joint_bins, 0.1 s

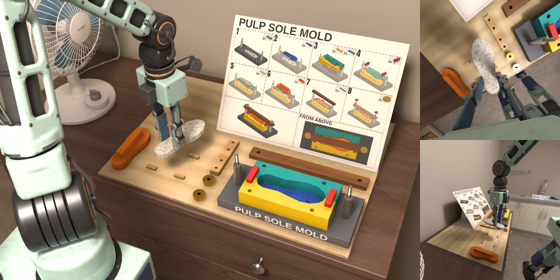R joints -44 20 -46 123 21 45 4, 413 27 130, 0 1 -100, -34 -94 -1, 36. Torso joints 412. Base. Camera -317 -475 896, 65 36 -67, 42 -90 -8

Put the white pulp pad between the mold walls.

132 125 120 126 126 133 139 59 128 128 128 128
